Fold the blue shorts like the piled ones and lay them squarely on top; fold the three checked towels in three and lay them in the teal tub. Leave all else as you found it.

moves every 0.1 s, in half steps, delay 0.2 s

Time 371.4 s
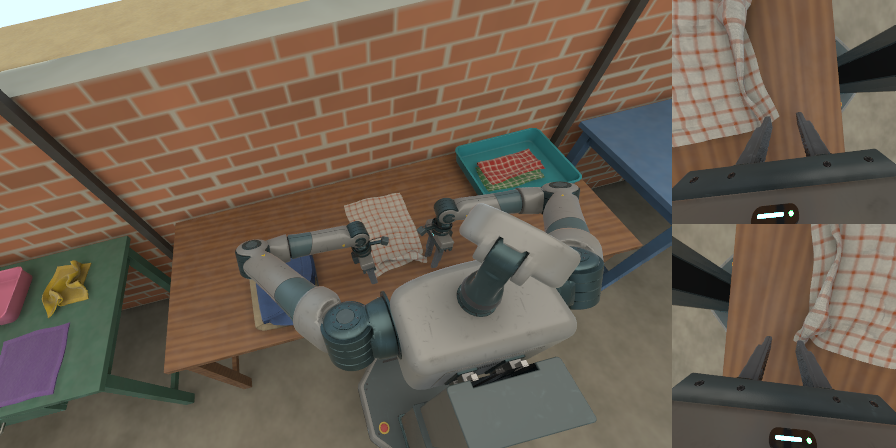C556 R562787393490598484475514596046e653713402 L504787379517598490521487403046e414703358

R491452534511502502500 L491452534510498503500
R490468541511500502500 L489466538510498503500
R490478545508500502505 L490478545508498502504
R487486553508500502500 L488486551508500502500
R487490557508502502500 L487490557506500501500
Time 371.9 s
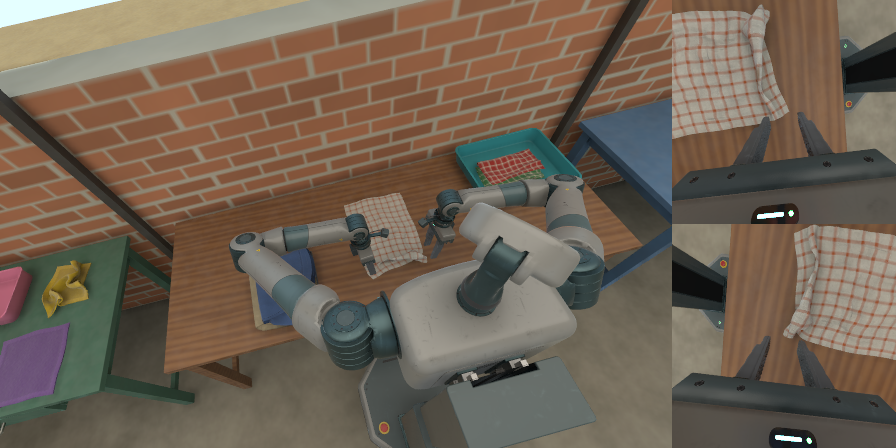C556 R560778399488599491476506597056e653708405 L502778385515599497523494403055e413697360

R485492561 L485494561506500501500
R485494561506502501500 L485494561506498501503
R486496555506500501500 L486496555506498501500
R490496545506500501503 L490496545
L493498528504500500500
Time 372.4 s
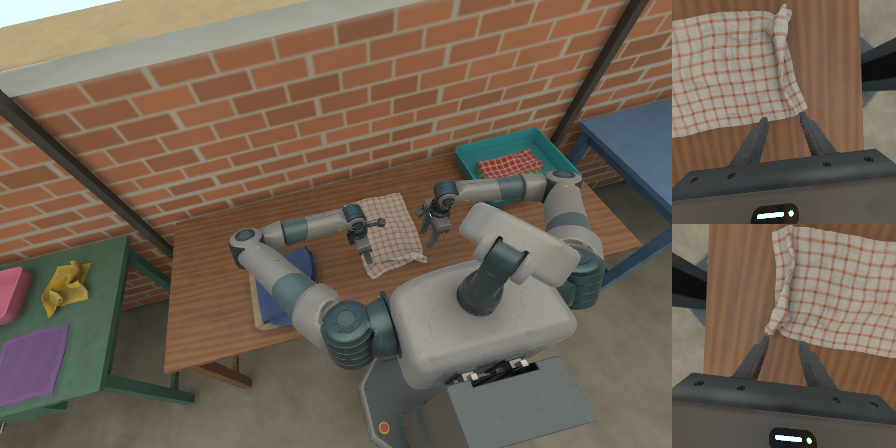C556 R557776411487599495477502597056e650706407 L499777397514599501523498403058e414695362

R497498512
hold
L501498498
hold
R501498498 L501498498
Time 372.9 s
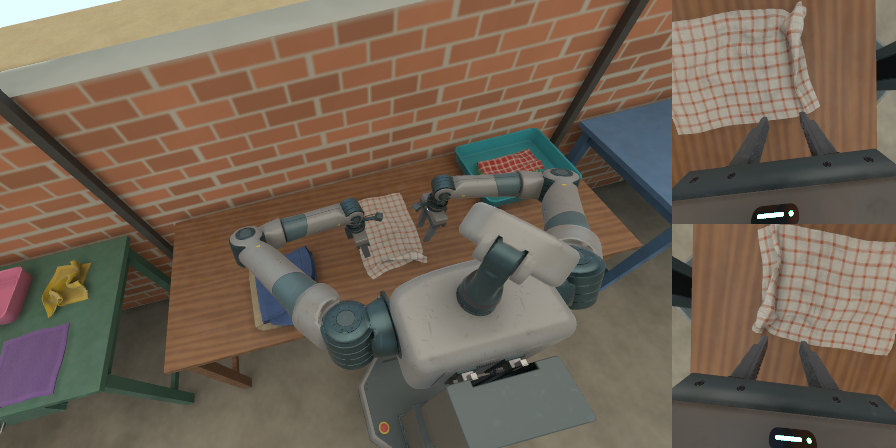C556 R556776416486599497477500597059e650706408 L498776402514599503523500403058e414695362

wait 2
R497504501 L501506503
R494514503 L499514509e506500506
R490526506500502500500 L498526515500502500500
R486534508 L498532520
R486540508499504502500 L498540522501504498500
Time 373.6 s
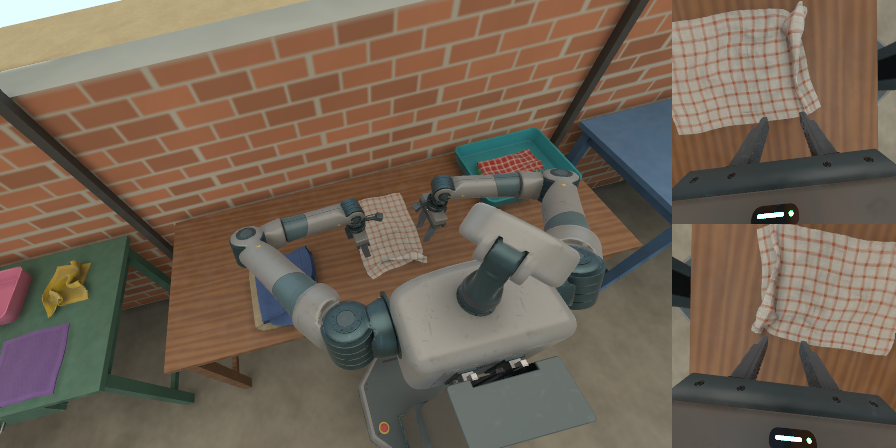C556 R556778417486599497477500597059e649707408 L498778403514599503523500403058e415695363

R486544508e485522498 L499546521
R490548506501504503500e489522496 L497550517501504498500
R491550504e489522496 L499550513
R495552501501504503500 L499550509501502498500
R497552501 L501552503501502498500
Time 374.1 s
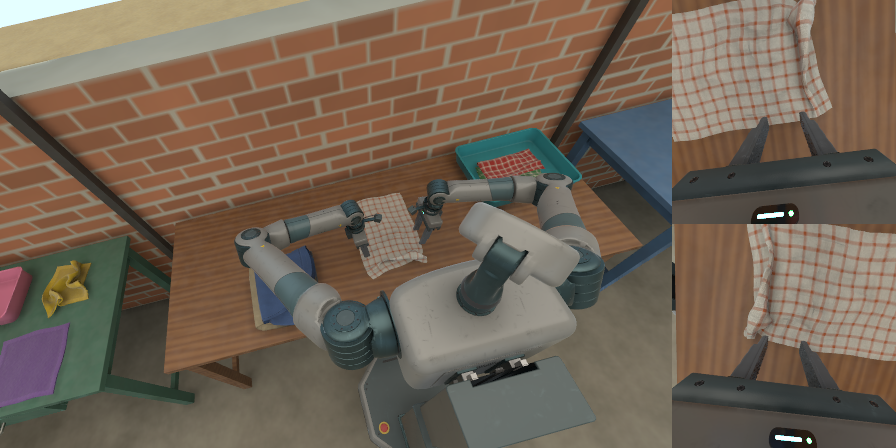C556 R553786418485599497479500598059e646711407 L498787408514599503521500402058e417700363

R500550500 L500550500
R498546499 L498546499
R500538500 L499540497
R499530497 L501530498
R501518498 L501518498
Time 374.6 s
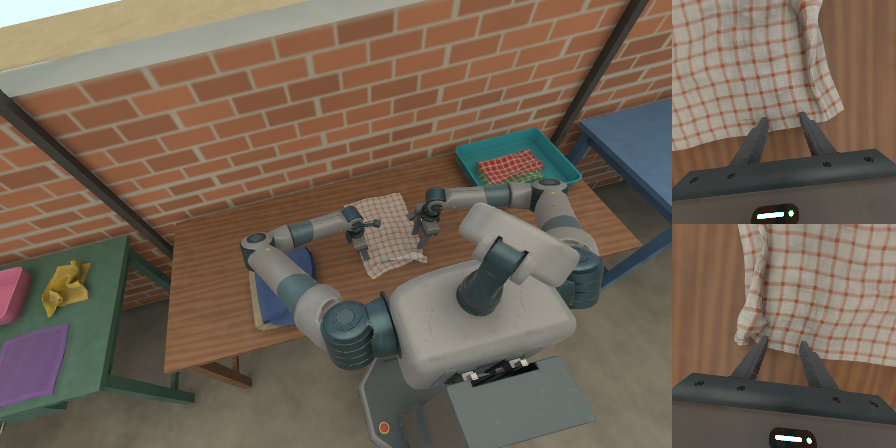C556 R552797419485599497480500598059e645716405 L498797409515599503520500402058e419705362

R501508498 L501508498
hold
hold
R501508498500500500492 L501508498500500500493
hold
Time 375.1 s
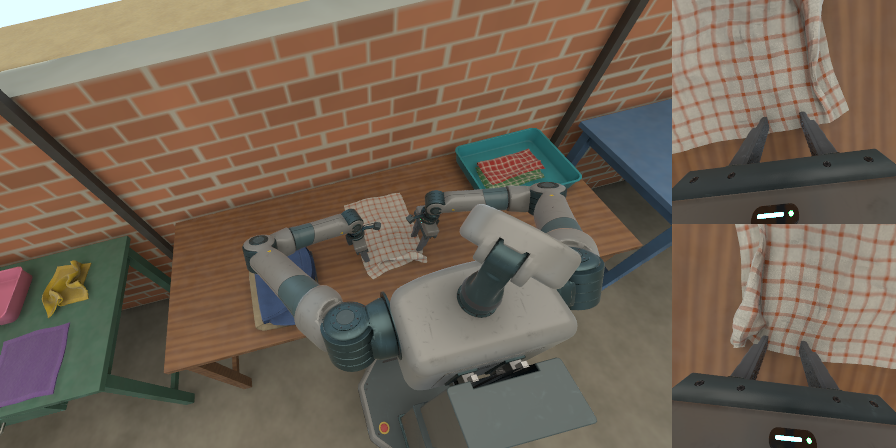C556 R552799419484599497480500598059e645717405 L498799409515599503520500402058e420706362

L499508497500500500490
hold
R501508498500500500496 L499508497500500500505
hold
hold
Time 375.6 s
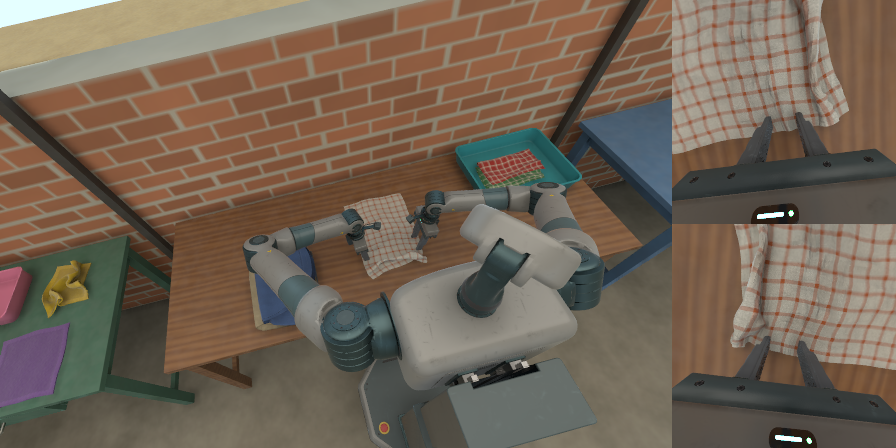C556 R552799419484599497480500598048e645717405 L498799409515599503520500402044e420706363

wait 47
R501506498500500500495 L499508497500500500492
hold
L499508497500500500490
L499508497500500500503
hold
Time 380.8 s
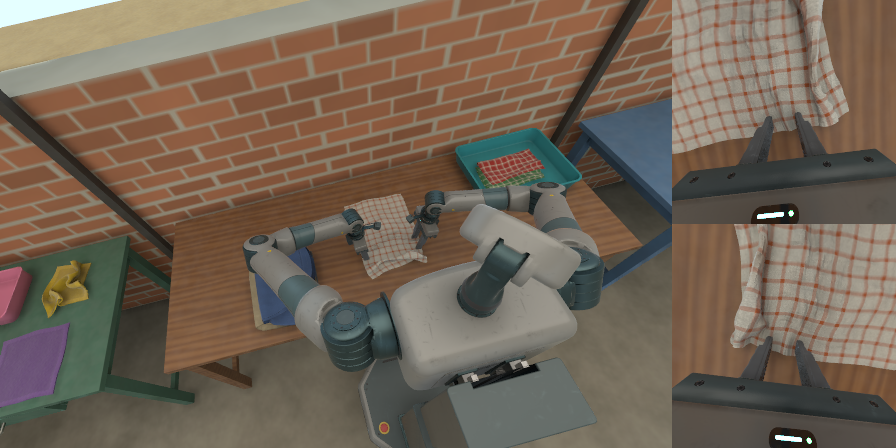C556 R552799419484599497480500598043e645717405 L498799409515599503520500402034e420706363

hold
R502506497500500500494 L500508496500500500492
hold
L500506496500500500503
hold
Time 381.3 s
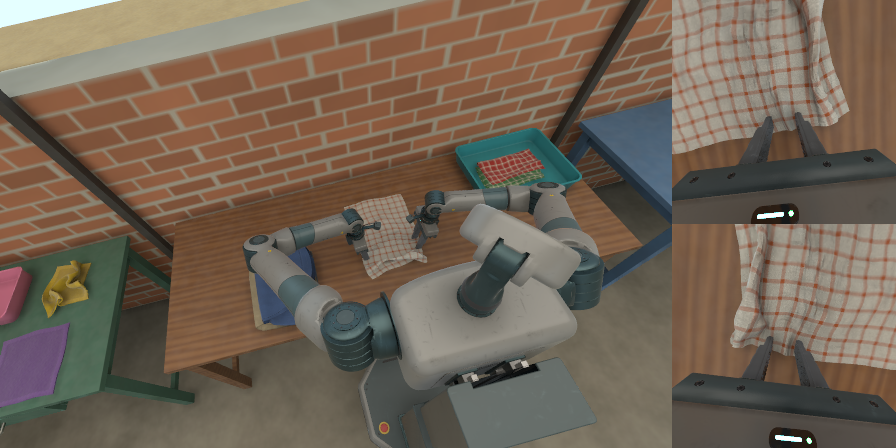C556 R552799419484599497480500598037e645717405 L498799409515599503520500402036e420706363

R501506498500500500496 L500506496500500500493
hold
hold
hold
R501506498500500500494 L499506497500500500496
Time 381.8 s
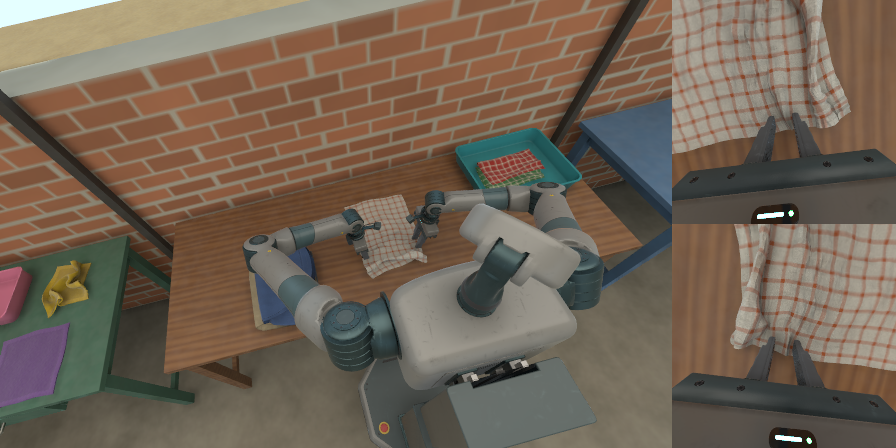C556 R552799419484599497480500598033e645717405 L498799409515599503520500402032e420706363

hold
hold
hold
R502506497500500500496 L499506497500498500494
hold
hold
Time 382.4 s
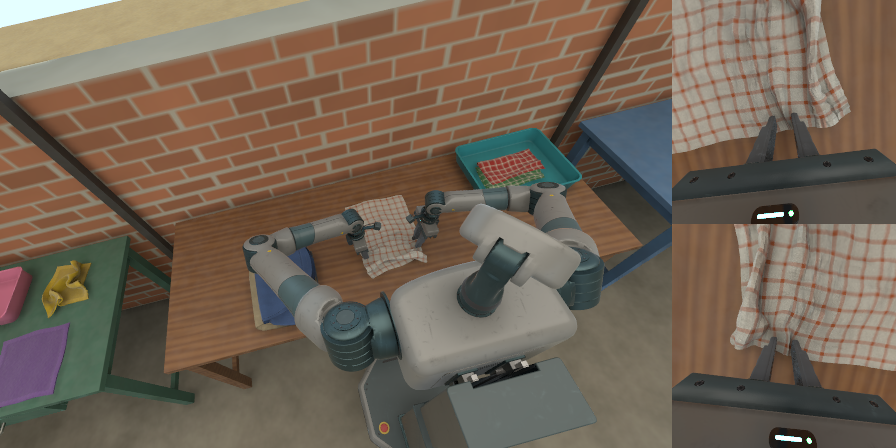C556 R552799419484599497480500598024e645717405 L498799409515599503520500402023e420706363

hold
R502506497498500499494 L499506497500500500496
hold
hold
hold
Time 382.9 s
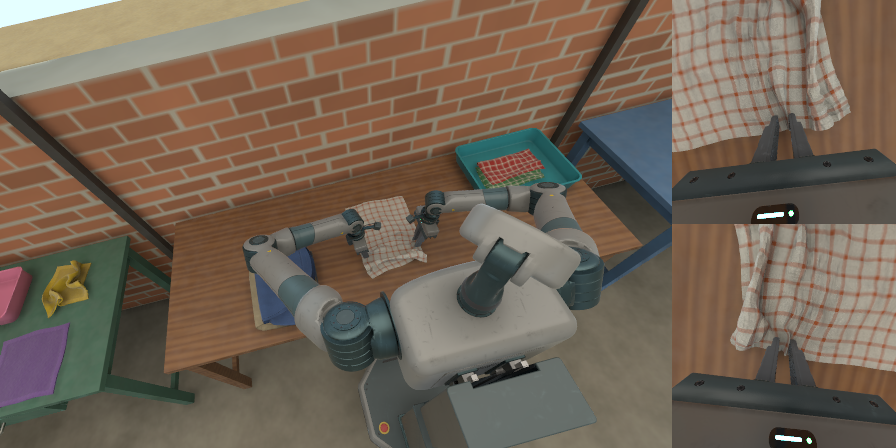C556 R552799419484599497480500598018e645717405 L498799409515599504520500402019e420706362

R501504498500500500495 L499506497500500500493
hold
hold
hold
R501504498500500500495 L499504497500500500496
hold
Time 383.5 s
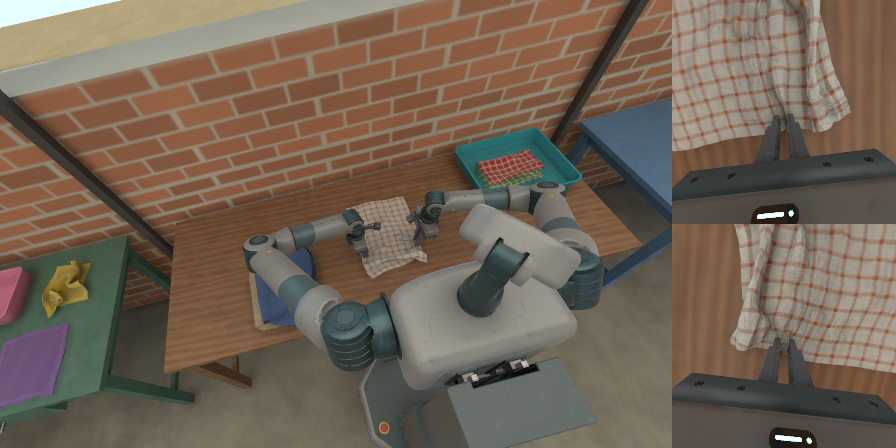C556 R552799419484599497480500598011e645717405 L498799409515599504520500402009e420706362

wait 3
R500498500500500500496 L500498500
R500498500500500500508 L500498500500500500504
R500498500500500500510
R501500498500500500497
R500498496500500500490 L500500496500500500497
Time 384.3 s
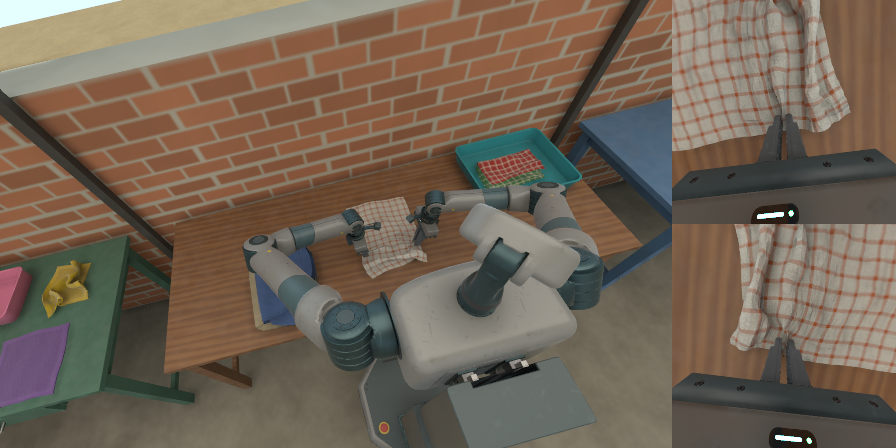C556 R552799419484599497480500598020e645717405 L498799409515599503520500402013e420706362

R500500496 L500500496500500500497
hold
hold
R501500498500500500495 L501500498500500500495
R501502498500500500495 L501502498500500500495
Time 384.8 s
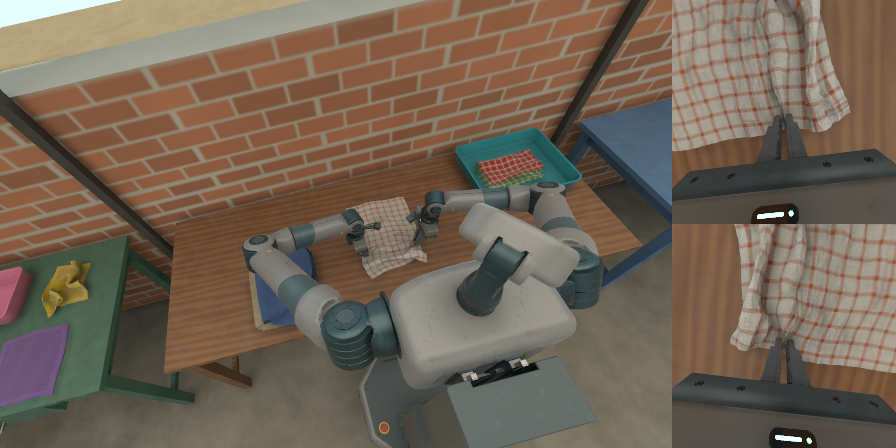C556 R552799419484599497480500598010e645717405 L498799409515599503520500402009e420706362

hold
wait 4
R501496498 L498496499
R500488500 L498488499
R500478500 L498478499
R499468502 L499470497
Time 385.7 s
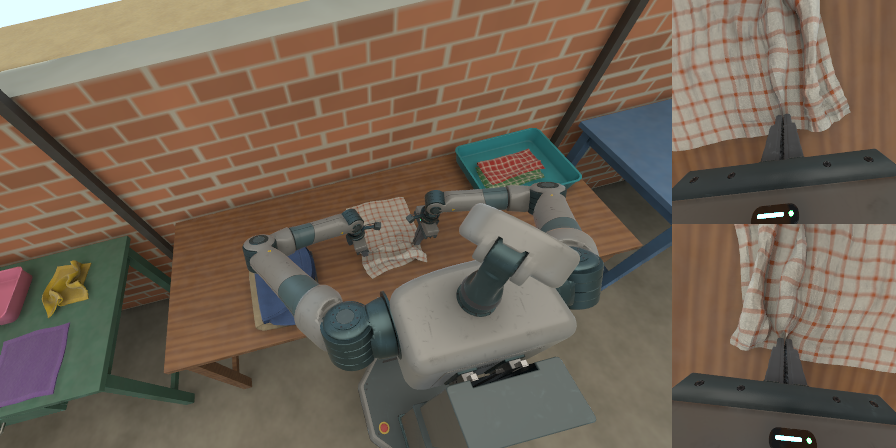C556 R552799419484599497480500598003e645717405 L498799408515599503520500402003e420706362

R502464501 L499464497
R501460503501500498500 L499460497
R501460503503498499500 L500458500503500499500
R498458503 L500458500503498499500
R498458503 L498458499
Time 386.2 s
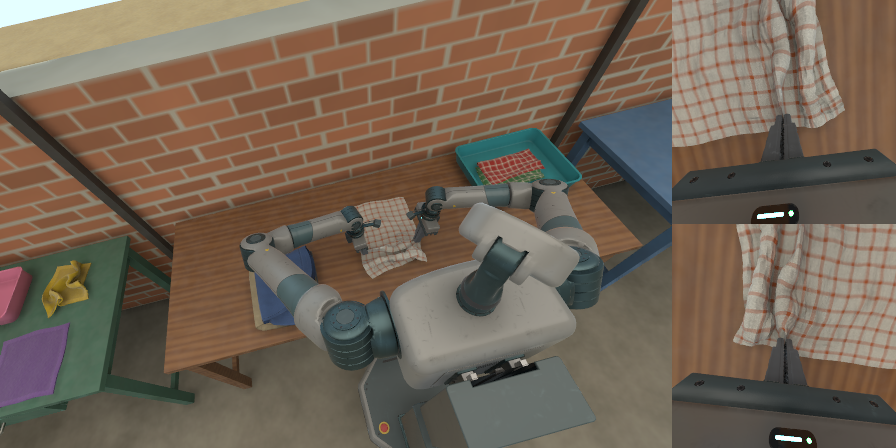C556 R552793420484599497480500598003e645714406 L498793409515599503520500402003e418703363

R498458503502500501500 L497458501502498501500
R500458504 L498458503
R499458506503500499500 L497458505502498501500
R498460508503498499500 L497460505502498501500
R497462505 L498462503
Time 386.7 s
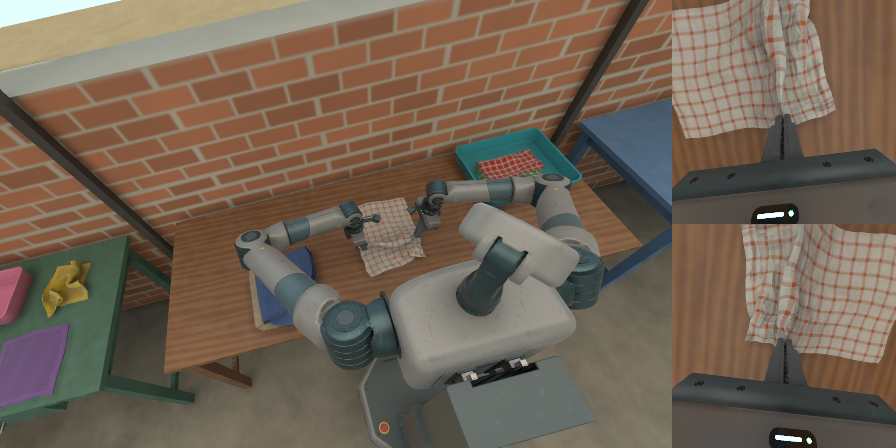C556 R552785421484599498480498598003e646710408 L497785409515599505521502402003e416699363

R498468503502498501500 L498468503
R498474503502500501500 L499476502502500501500
L499484502
hold
hold
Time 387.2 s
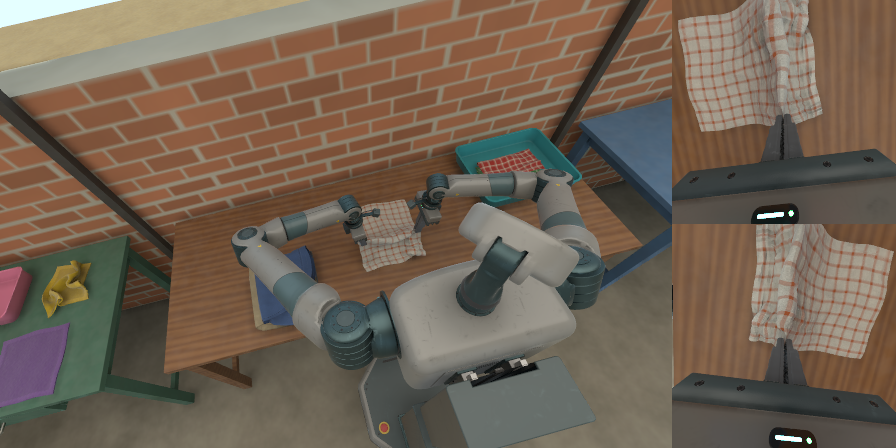C556 R551778422484599500479497598003e646707409 L497778410514599506522503402003e415696363

R501498498 L499498497
hold
hold
hold
hold
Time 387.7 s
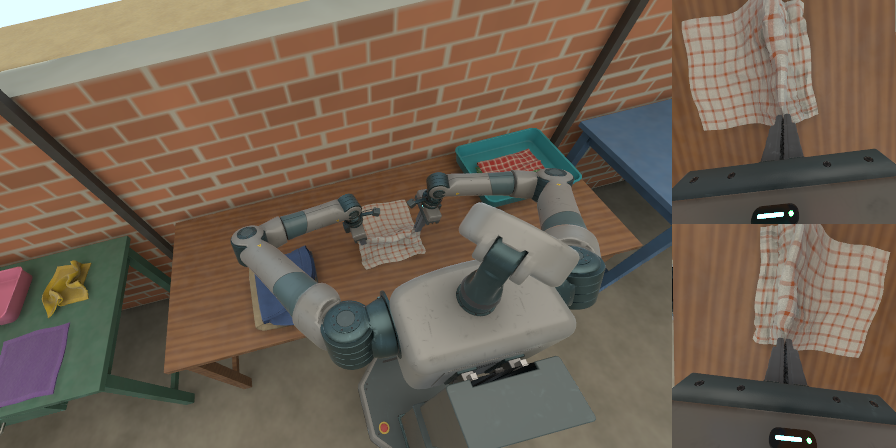C556 R552778422484599500479497598003e646707409 L497778410514599507522503402003e415695363

R500496500 L501496498
R499486502 L499488502503498499500
R499474506502500501500 L499474506
R497456512504500500500 L497456510
R497442517 L496442514504498500500e498462511
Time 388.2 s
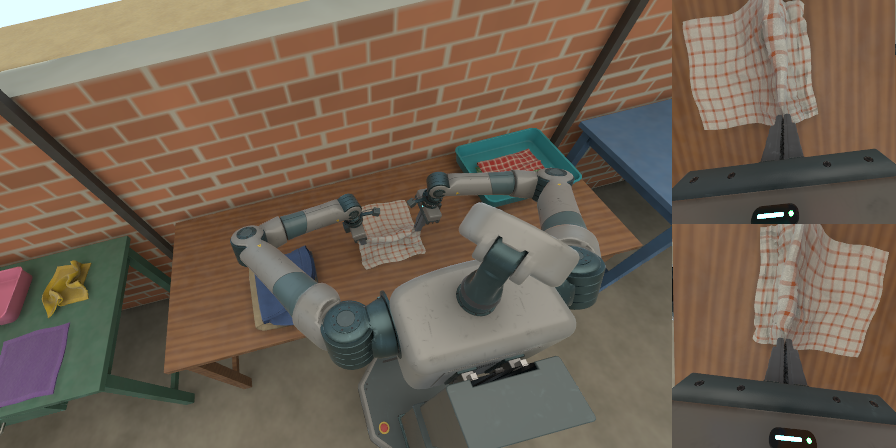C556 R551776423484599500479497598003e646706409 L496776411514599507522504403003e415695363

R495430520504500500500 L497430517e495458509
R495424520504498500500 L494424518506498501500e497454510
R495420520506498501500 L495420516
R494418518 L495418513505498503500
R496418514506500501500 L497418510503498502500
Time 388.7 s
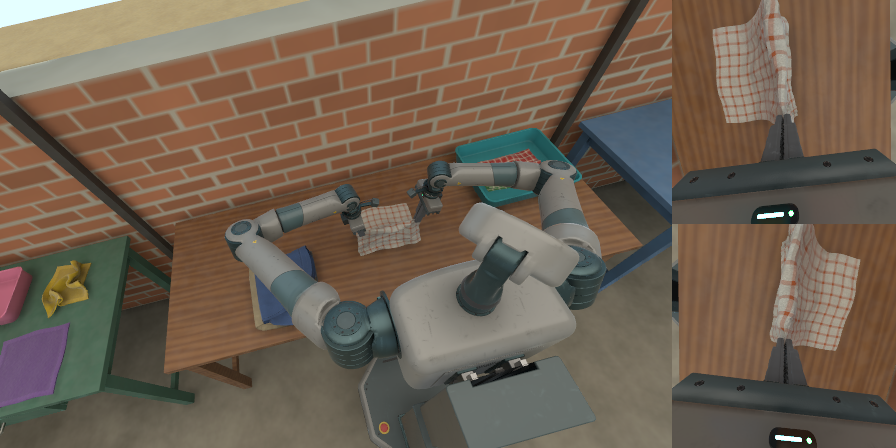C556 R550763427483599503478493597003e646699412 L495763414514598511524507403003e413687364

R497418510 L496418507506498501500
R500418504506500501500 L497418505
R499418502e500452512 L497418501506498501500
R501418498506500501500 L498416499506498501500
R499416497506500501500 L499418497
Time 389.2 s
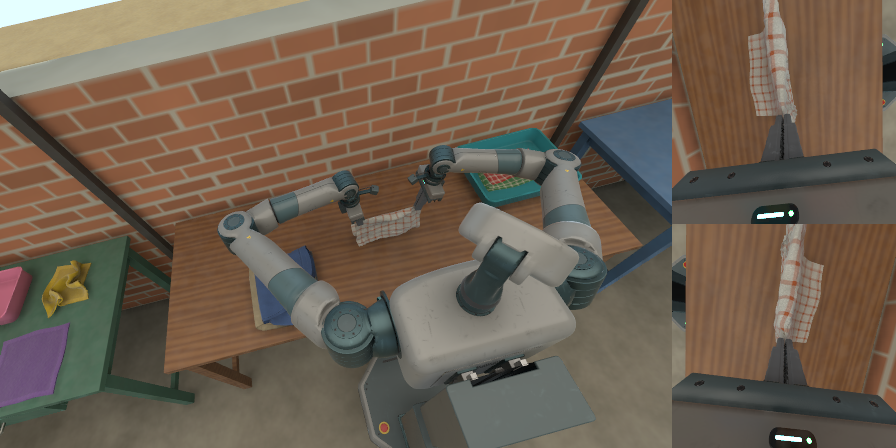C556 R550747429482598507478489597003e645691414 L495747416513598514525511404003e412678364

R499416497506502501500 L499418497506500501500
R499416497506502501500 L499418497506500501500
R498416496 L499416495506498501500
R499416495506500501500 L499416495506498501500e501446498
R499418495506500501500e490454508 L500416493505498503500e500446500
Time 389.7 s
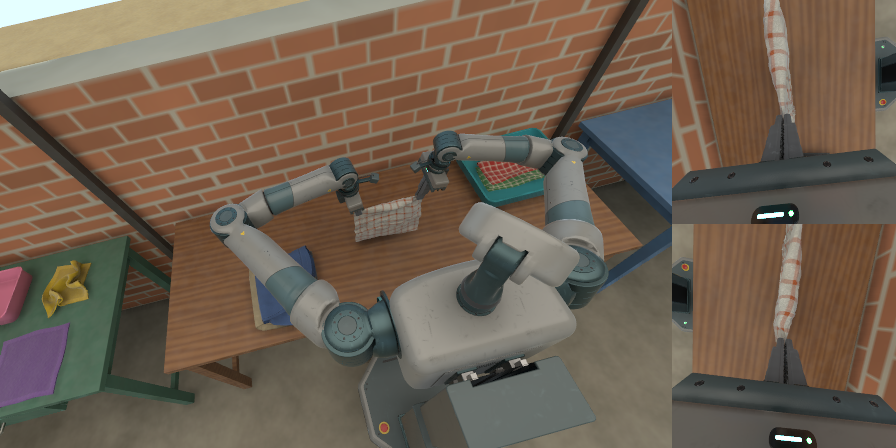C556 R550728429481598511480485597003e645681416 L494729416512597519525515405003e411669364

R499418495506500501500 L499416495506500501500
R499418495506502501500 L501418494506500501500
R498426492 L500426493
R498436492504500500500 L500438493503500502500
R500450493504500500500 L500450493
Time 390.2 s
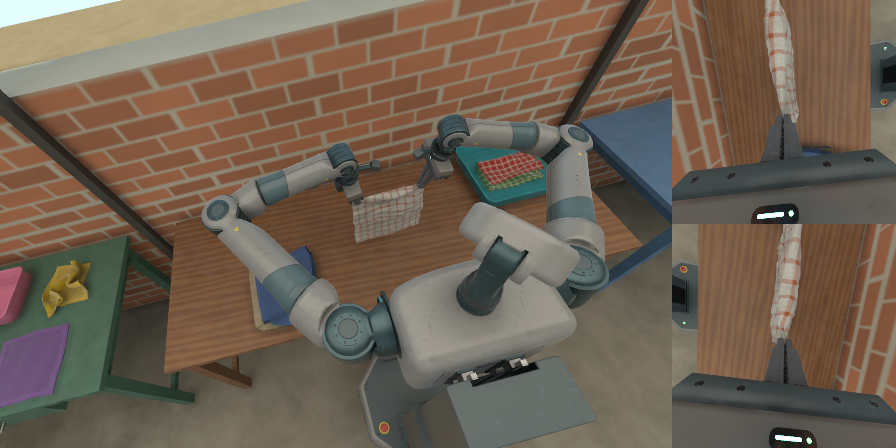C556 R549714429481597515480481596003e644672418 L494714415511597523526519405003e411658363

R501470494 L500470496502500501500
R500484496
hold
L499496497
hold
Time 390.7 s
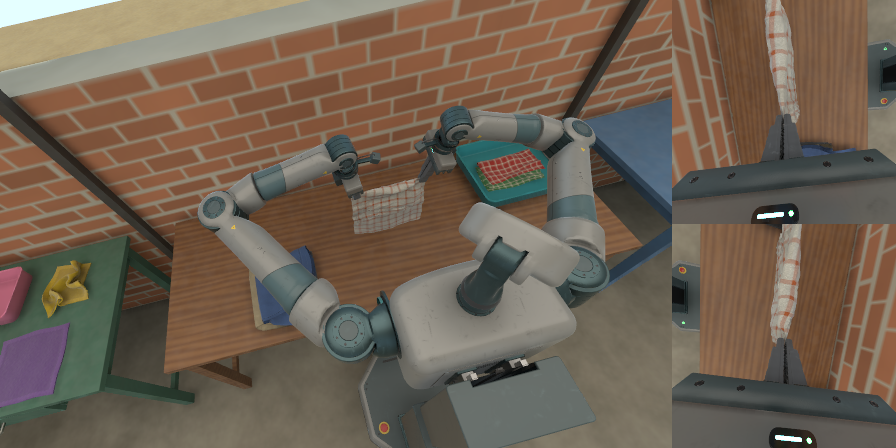C556 R549708428480597517480479596003e643668418 L494708415510597524526520405003e411655363

hold
hold
hold
R501498498 L502498497
hold
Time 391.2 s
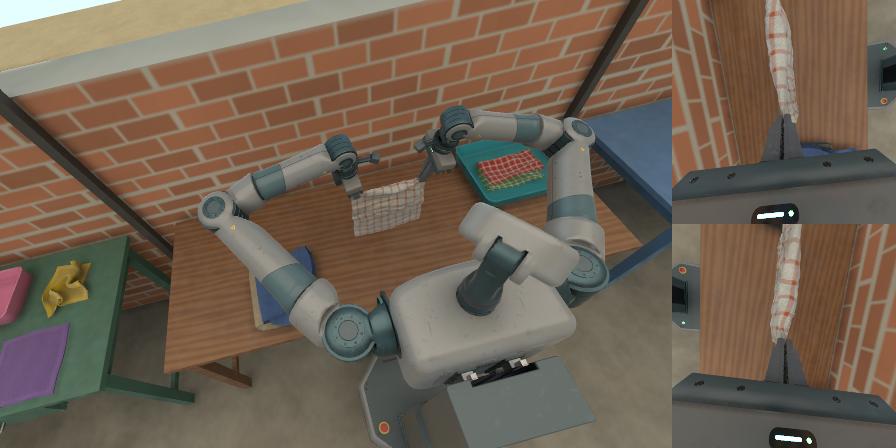C556 R549708428480597517480479596003e643668418 L494707415510597524526520405003e411655363

hold
hold
hold
hold
hold
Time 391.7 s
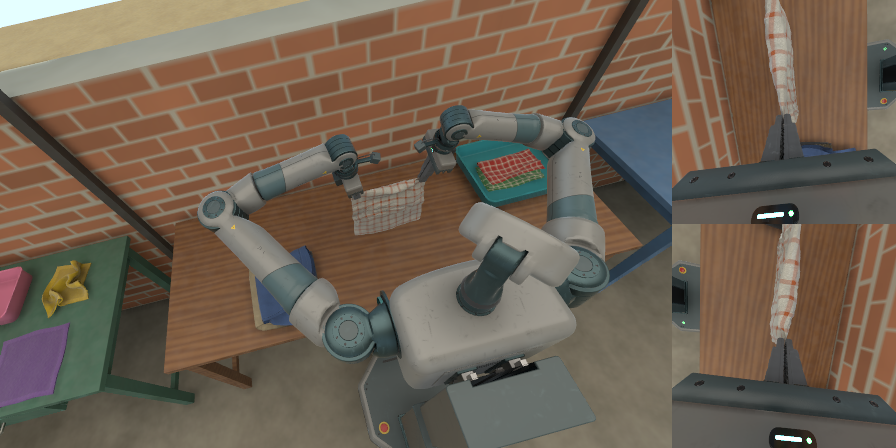C556 R549708428480597517480479596003e643668418 L494707415510597524526520405003e411655363

hold
hold
hold
hold
B500497500
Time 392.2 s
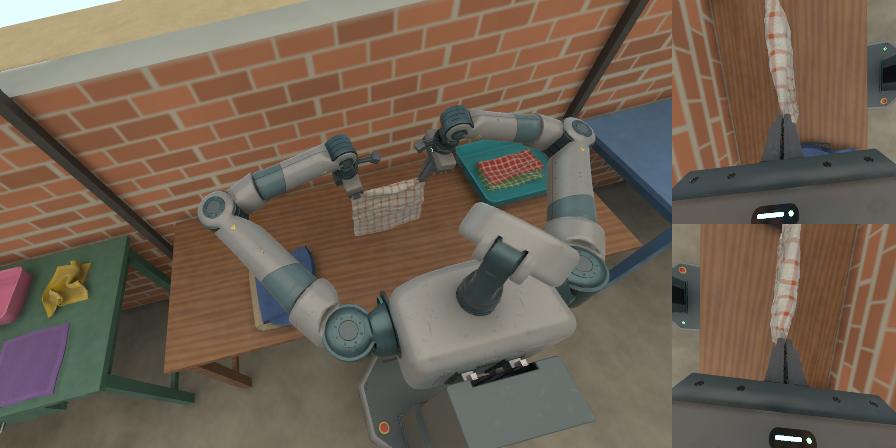C556 R549708428480597517480479596003e643668418 L494707415510597524526520405003e411655363

B500492500
B500485500
B500478500
B501470500
B501464501
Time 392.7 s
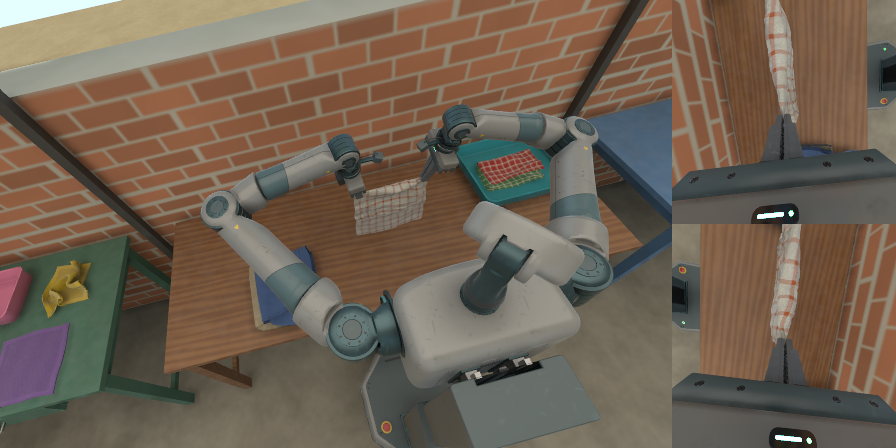C556 R554708429481597517480479596003e648668419 L499708416511597524526520405003e417655364

B501458501
B501452500
B501447500
B501442501
B501437501
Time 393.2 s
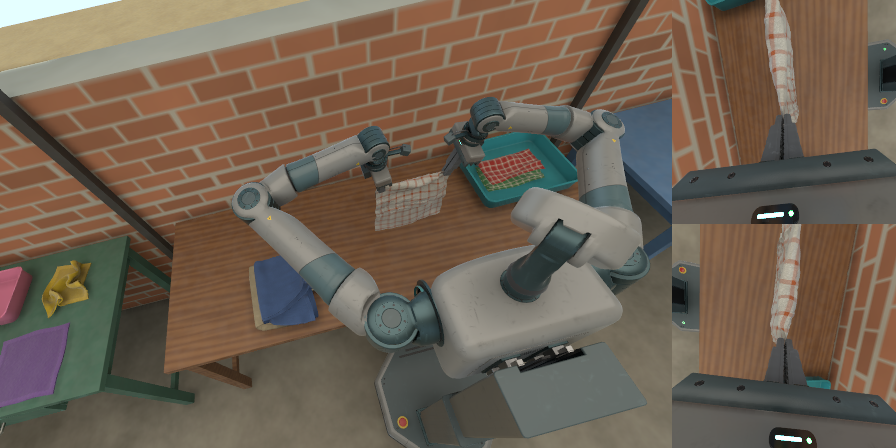C556 R578708435481597517480479596003e670668425 L523708422510597524526520406003e438655370

B501433500
B501430500
B501427500
B501425501
B501424501
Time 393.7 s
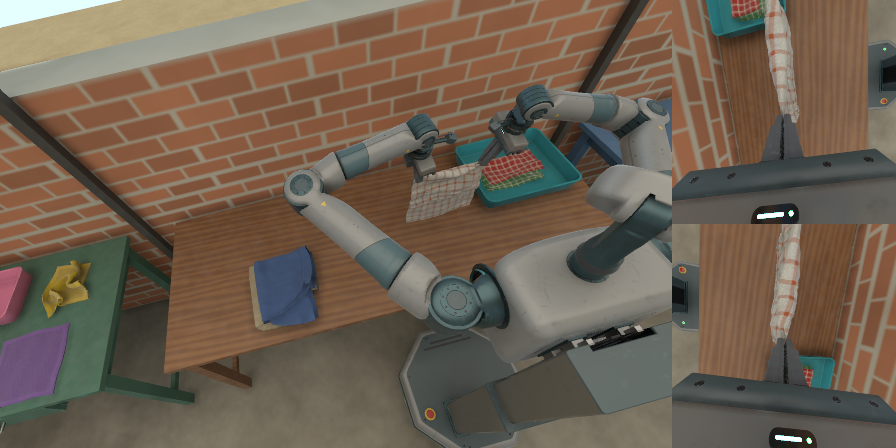C556 R609708443480597517480479596003e703668434 L554708430510597524526520406003e472655378

B502423501
B502423500
B501423501
B501425501
B501426501
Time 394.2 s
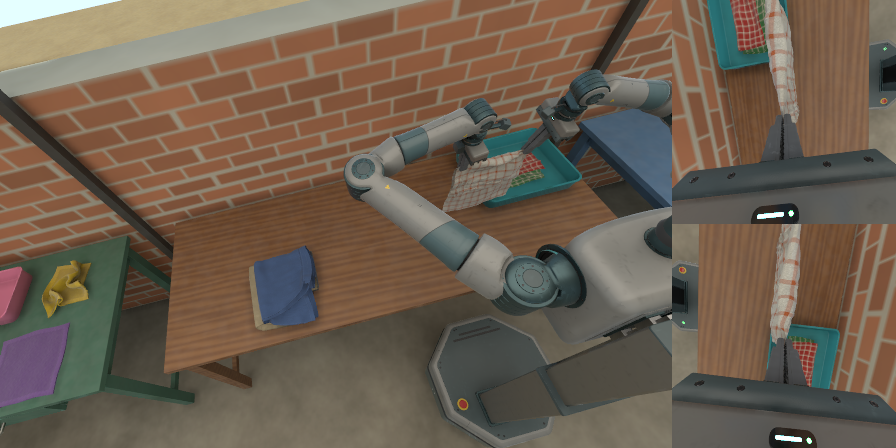C556 R651708454480597516480480596003e741668444 L596708440510597523526520406003e510655387

B501429500
B501432500
B501436500
B501440501
B501445501
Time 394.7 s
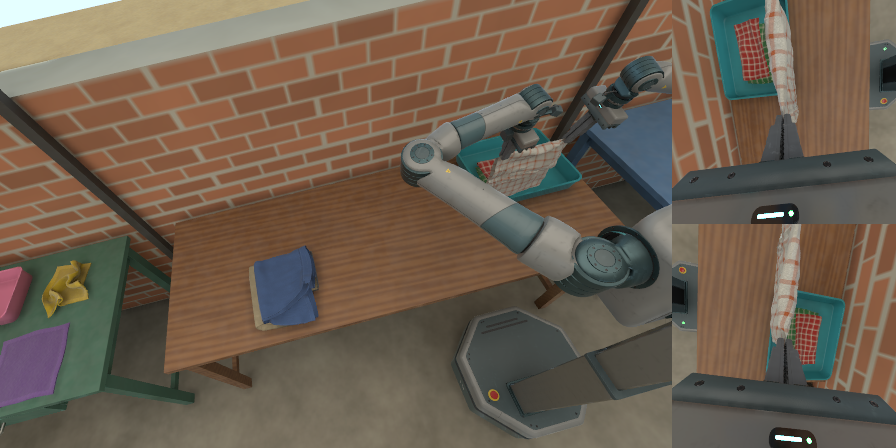C556 R682708462480597517480479596003e776668453 L627707448510597524526520406003e544655396

B501451501
B501456500
B501462500
B501469500
B500476500
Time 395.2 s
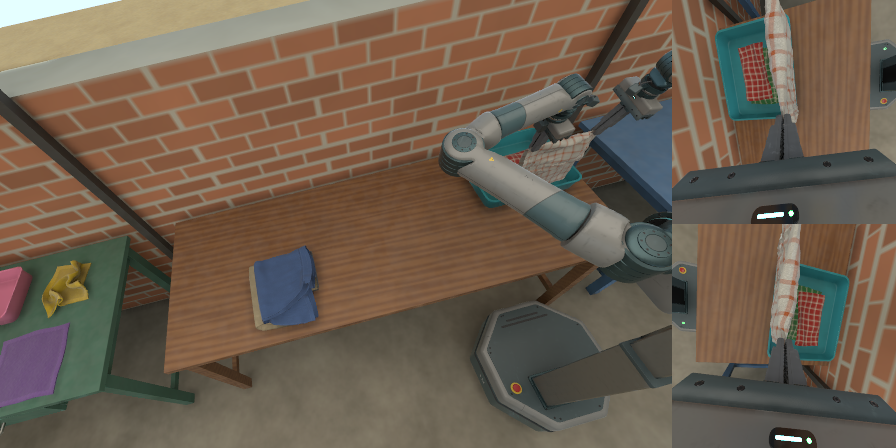C556 R706708468480597516479479596003e799668459 L651707454510597524526520406003e568655402

B500482500
B500489500
L498498496
hold
hold
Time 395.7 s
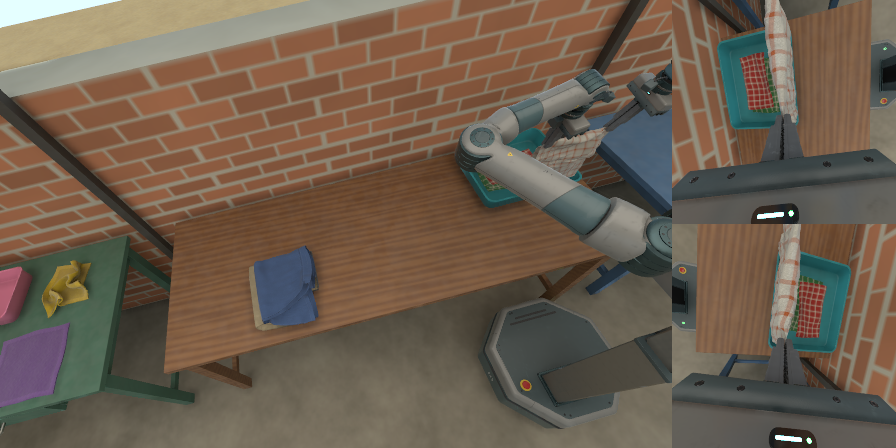C556 R714708470480597516479479596003e807668461 L659707456510597524526520406003e576655404

hold
hold
hold
hold
hold
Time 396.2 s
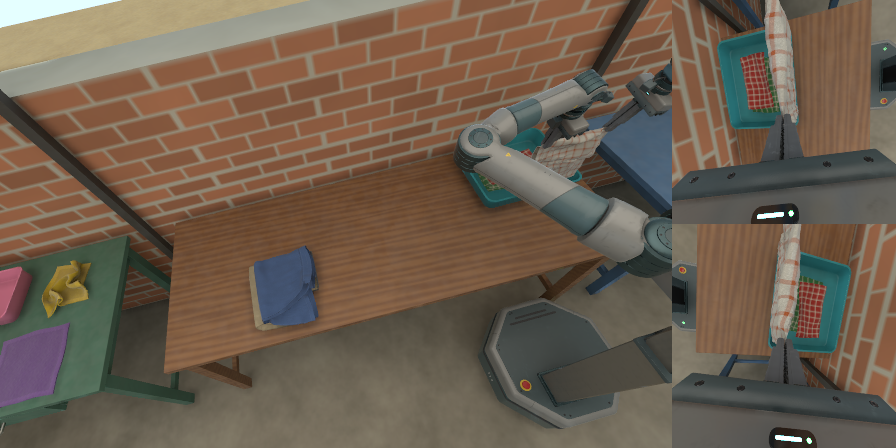C556 R713708470480597516479479596003e807668461 L658707456510597524526520406003e576655404

hold
hold
hold
hold
hold
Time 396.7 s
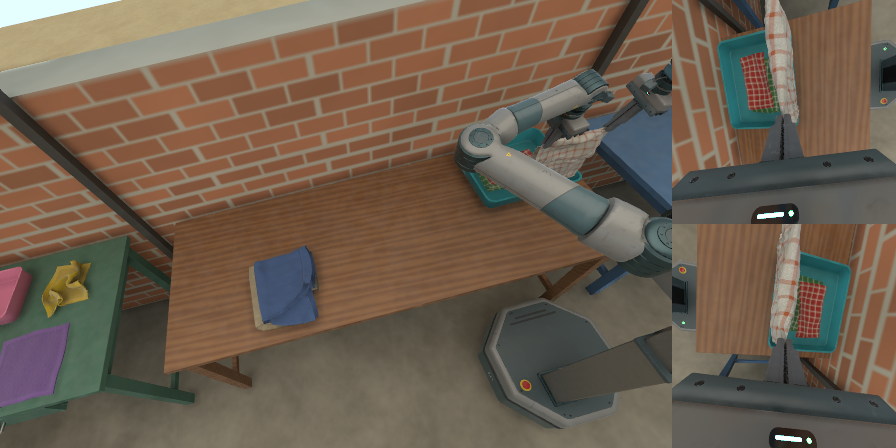C556 R713708470480597517479479596003e807668461 L658708456510597524526520406003e576655404

R499498506 L499498506
R497498517 L496500519
R493500531 L494500534
R492502542 L492502544
R492506549 L491504550
R491508550 L490508552
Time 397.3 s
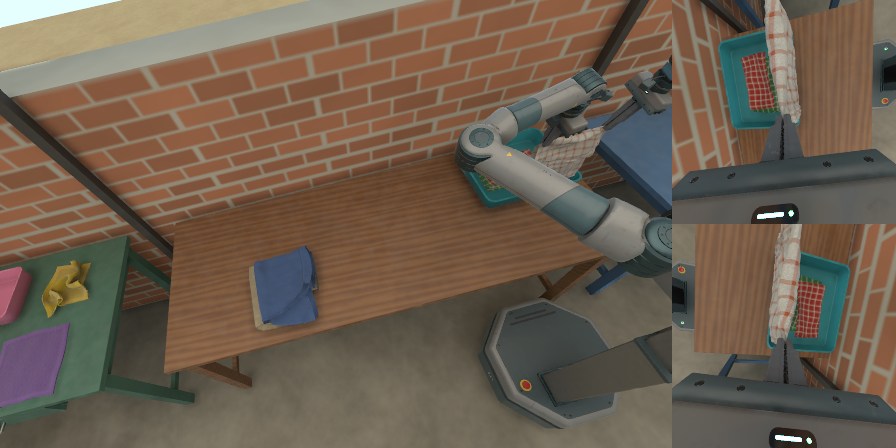C556 R712708474480597516479480596003e806668461 L657708461510597523526520406003e577655405

R491510550502502501500 L490510552
R490512548 L491512550
R491514546 L490514548
R491516543 L491516546
R492518542 L492518542
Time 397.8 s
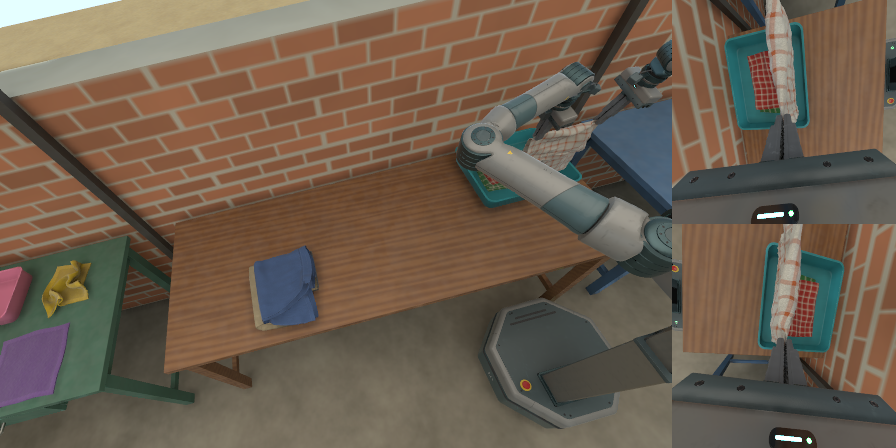C556 R710710485480597517480479596003e804670462 L655710472510597523526520406003e580658408

R492520537 L492522537
R492526533 L492528533502502501500
R493534528 L492534530
R494542526 L494542526
R495548525 L495548525
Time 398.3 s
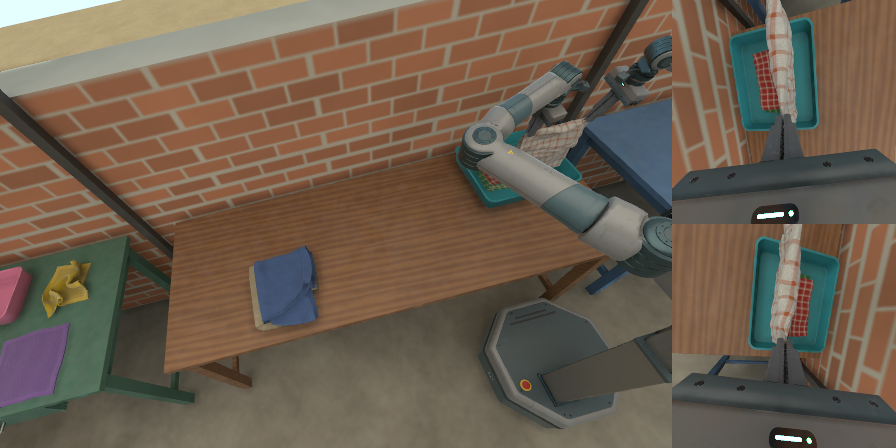C556 R709715492480597517480479596003e802673463 L654715479510597523526520406003e582661410

R495552525 L495550525
R495552525 L493552524
R494548526 L494548526
R493546528 L493546528
R493542531 L493542531
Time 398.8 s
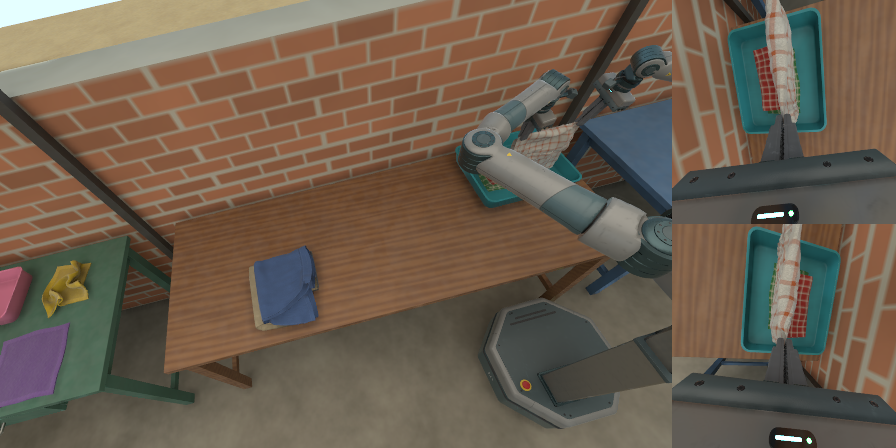C556 R707726499480597517480479596003e800678463 L652726485510597523526520405003e583667412

R492540533 L492540533e517516515
R491538534 L491538534e518518513
R492538537 L490538536
R491536539 L492536537
R492538537 L492538537
